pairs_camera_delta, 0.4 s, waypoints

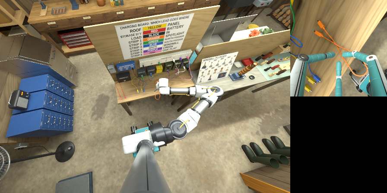R 137 -86 1104, -6 10 99, 22 97 -8, 22, tips 0 -17 199, 15 9 200, -15 9 199. Base. Camera 1047, 0 -38 -93

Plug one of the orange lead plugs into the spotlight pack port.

position x=-13 y=-65 z=+32 rotation rx=+14.8 ry=-2.9 rz=+2.0 grip=-1 thumb thumb_x=+0 thumb_y=+1 thumb_z=+0 index index_x=+0 index_y=-1 index_z=+0 middle middle_x=+0 middle_y=-1 middle_z=+0 | base forward=+0 left=+0 turn_left=+0.0
